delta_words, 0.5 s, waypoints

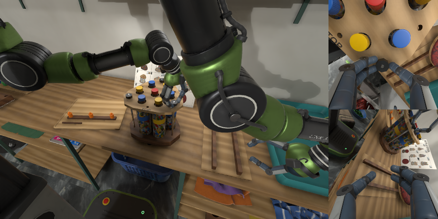R 302 426 290, -62 54 58, -3 -75 66, 32, tips 0 -25 145, 12 24 147, -12 24 147. L 42 365 485, 0 100 -1, 83 1 56, 24, tips 0 21 144, 12 -21 146, -12 -20 146. Base. Camera 604, 0 64 77, 100 0 0

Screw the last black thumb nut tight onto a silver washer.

R right 0 ccw 1 close 1t500500500i500500500m500500500 L left 1 away 1 ccw 68 open 2t500500500i500498500m500500500 B500500500
